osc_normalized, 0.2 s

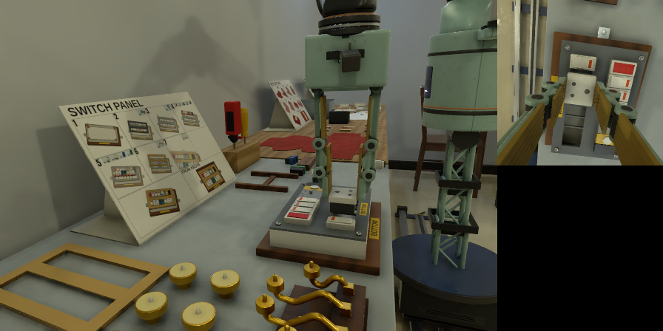R 343 947 117, 0 -2 -100, 100 1 0, 43. Base. Camera 284 1505 304, 38 -89 -26, -92 -38 -5

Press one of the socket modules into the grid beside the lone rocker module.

[-0.001, 0.003, -0.047, 0.000, 0.000, 0.000, 0.61, 0.000, 0.000, 0.000]
